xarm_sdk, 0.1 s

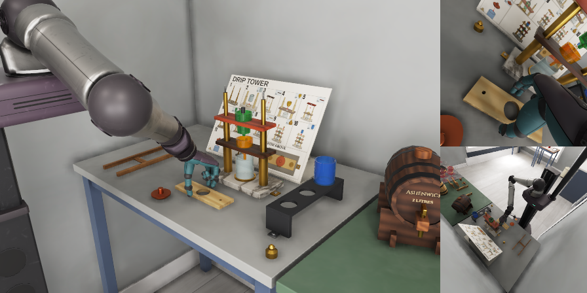R 410 -67 23, 0 0 -100, 100 9 0, 66, tips 15 5 125, 23 84 125, 7 87 125, -10 40 66, -22 39 60. Base. Camera -166 -886 526, 58 73 -36, 77 -64 -4
arm.set_servo_cartesian([410.5, -67.0, 23.1, -179.9, -0.2, 95.3])
arm.set_gripper_position(581)
arm.move_thumb(15.2, 4.6, 124.7)
arm.move_index(23.3, 83.8, 125.2)
arm.move_middle(6.5, 86.6, 125.4)
arm.move_ring(-10.2, 39.9, 66.0)
arm.move_little(-21.7, 39.3, 59.7)
base.move(0.0, 0.0, 0.0)

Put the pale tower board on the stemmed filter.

arm.set_servo_cartesian([410.7, -66.5, 12.7, -180.0, -0.2, 95.3])
arm.set_gripper_position(515)
arm.move_thumb(15.2, 7.7, 124.7)
arm.move_index(23.3, 78.8, 125.2)
arm.move_middle(6.5, 81.6, 125.4)
arm.move_ring(-10.3, 40.1, 65.5)
arm.move_little(-21.0, 39.4, 59.1)
